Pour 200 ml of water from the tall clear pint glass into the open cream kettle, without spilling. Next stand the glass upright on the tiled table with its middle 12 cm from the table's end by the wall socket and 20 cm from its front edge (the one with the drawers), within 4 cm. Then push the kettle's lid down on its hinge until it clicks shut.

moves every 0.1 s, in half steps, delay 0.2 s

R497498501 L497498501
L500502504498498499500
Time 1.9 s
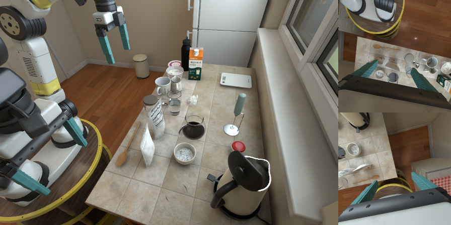C544 R435586296500600500470500405110e350539304 L448570403500600500530500595110e368538409

L504510509498496499500
L514520521496490500500
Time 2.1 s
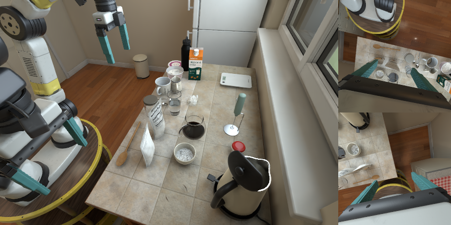C544 R435586296500600500470500405110e350539304 L448570403500600500529501596110e368538409

L525532534489482499500
L536542547485472499500
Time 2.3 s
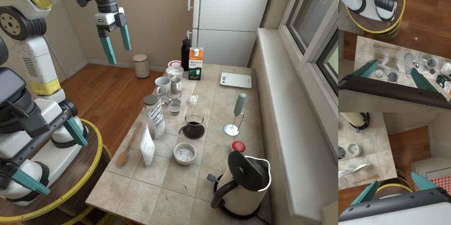C544 R435586296500600500470500405110e350539304 L449572404500600499528501596110e368538409

L544550558480460498500
L545552556476454498500
